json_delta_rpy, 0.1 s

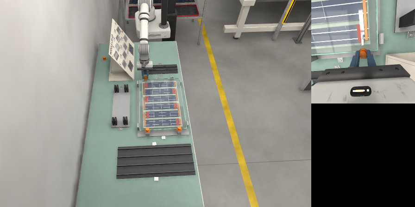R 141 758 53, 1 21 -98, 100 -6 -1, 21. Base. Camera 201 1985 1322, -7 -61 -79, -99 11 0

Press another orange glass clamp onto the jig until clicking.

{"arm": {"grip": 0.33}}
